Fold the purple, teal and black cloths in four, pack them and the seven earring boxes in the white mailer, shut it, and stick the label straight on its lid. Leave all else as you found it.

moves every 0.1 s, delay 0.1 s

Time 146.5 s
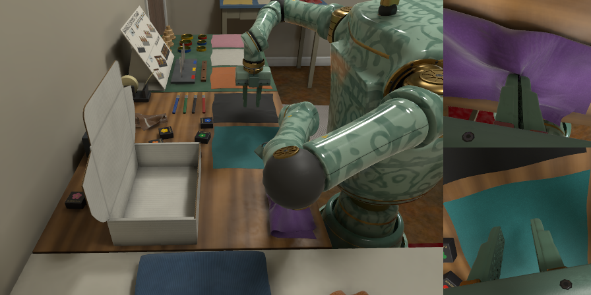C535 R527637509500600500600500499032e555573575 L544652417500600500504500600002e527583348

hold
L501505499
L501509499
L501511500
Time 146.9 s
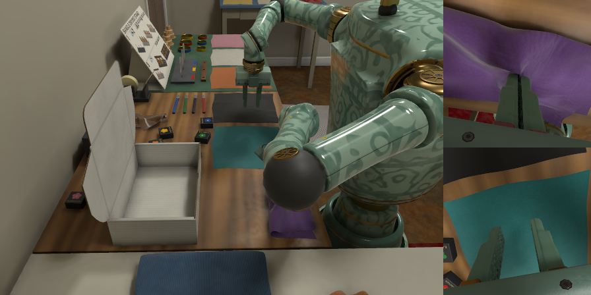C535 R527637509500600500600500499032e555573575 L544653417500600500504500600002e527583348

L502511500
L501511500
L501511500
L501508500e503509499
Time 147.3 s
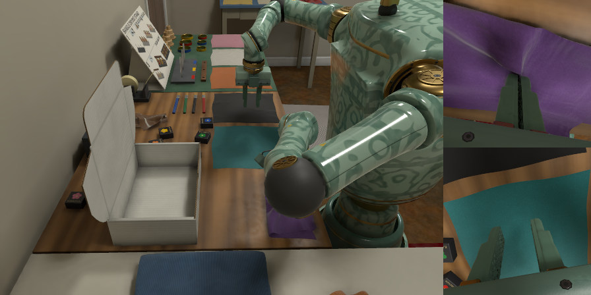C535 R527637509500600500600500499032e555573575 L544659417500600500504500600002e528587349

L501505500e503507499
L500504500
L500504500500500500507
hold
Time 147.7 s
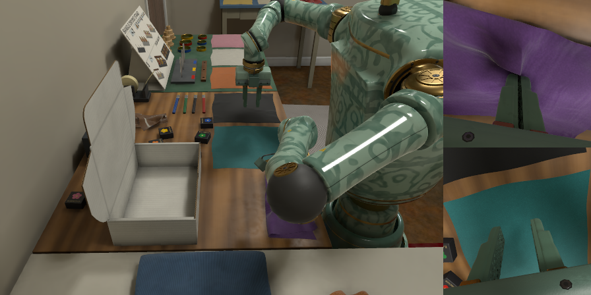C535 R527637509500600500600500499032e555572575 L544661417500600500504500600003e529590348

L501502500500500500507
hold
L501502500500500500508
hold
